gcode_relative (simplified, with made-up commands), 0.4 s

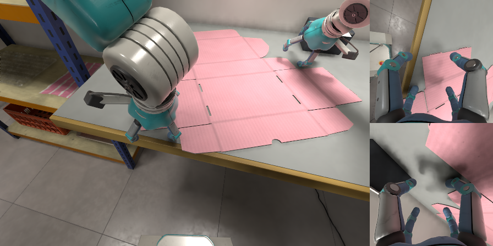R 691 -360 818, 63 -4 -77, 5 100 -1, 78, tips 0 -46 123, 44 0 123, 0 45 123, -45 0 123. L 391 74 811, 40 18 -90, 54 74 39, 90, tips 0 54 123, 55 0 123, 0 -49 122, -55 0 123. Base. Head 1 51. Camera 151 2 1094, 63 2 -78, 2 -100 0

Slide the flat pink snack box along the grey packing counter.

T1 G91 G1 X0.2 Y0.0 Z-7.7 A0.0 B0.0 C0.0 S78.5
T1 M100 (index) 2.3 0.0 0.5
T2 G91 G1 X0.0 Y0.0 Z0.0 A0.0 B0.0 C0.0 S104.0
T2 M100 (middle) 0.0 -3.6 -0.7
